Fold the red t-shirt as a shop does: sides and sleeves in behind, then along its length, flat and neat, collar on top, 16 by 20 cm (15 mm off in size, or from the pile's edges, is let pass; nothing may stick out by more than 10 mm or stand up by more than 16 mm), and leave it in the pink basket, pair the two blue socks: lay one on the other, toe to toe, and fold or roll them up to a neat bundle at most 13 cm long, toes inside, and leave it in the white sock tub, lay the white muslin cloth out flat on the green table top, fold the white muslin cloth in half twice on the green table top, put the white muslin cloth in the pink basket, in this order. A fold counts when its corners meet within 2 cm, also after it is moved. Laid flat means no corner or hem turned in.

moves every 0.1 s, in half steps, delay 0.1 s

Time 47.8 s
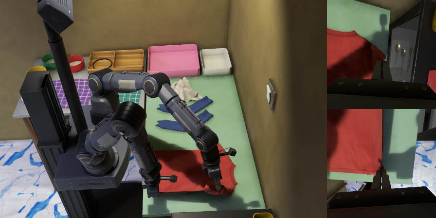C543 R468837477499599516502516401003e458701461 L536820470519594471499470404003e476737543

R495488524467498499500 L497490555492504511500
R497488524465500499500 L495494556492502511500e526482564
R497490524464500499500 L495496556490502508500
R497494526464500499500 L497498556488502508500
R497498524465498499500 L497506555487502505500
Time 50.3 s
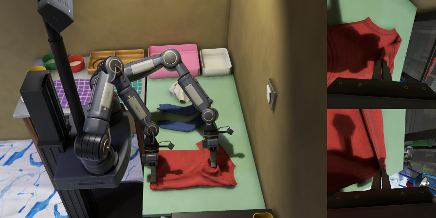C543 R467836491502580440501440420003e427730559 L535835507502576435501435424003e491748596

R500500498502500500500 L498502500
R500502498 L498504498498502500500
R500504500502500500500 L498506498
R500504502502500500500 L498506498
R498504500 L498506498498500502500
R498504500502500500500
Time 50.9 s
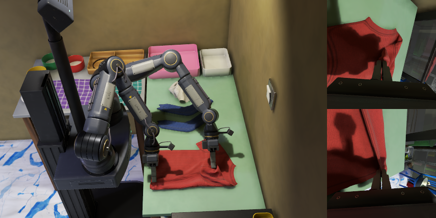C543 R467837491501581442502441419003e430729558 L535836506502576435501435424003e492750596

R500504500504500501500 L500504500
R500504500 L498504500
R500504500 L498506500498500500500
R500504502502500498513 L498504500498500500515
R500504502 L500502500
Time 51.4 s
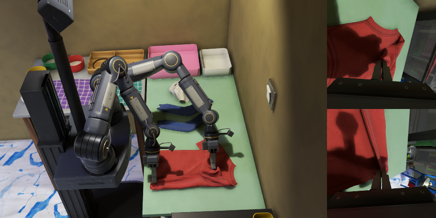C543 R468838491501582443502443418003e432728558 L535838506501575433501433425003e492752597

R498504500502500500500 L500502500
R498502500 L498502500
hold
hold
hold
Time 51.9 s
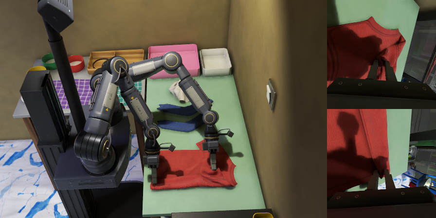C543 R468839491501583444502444417016e432728557 L535839506501574433501433426018e492753597

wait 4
R498500498
hold
hold
hold
R497498514506500499500 L499498516
R498496530515500499505 L499496533500500500504
R499490543523500499500 L498488551504500501500
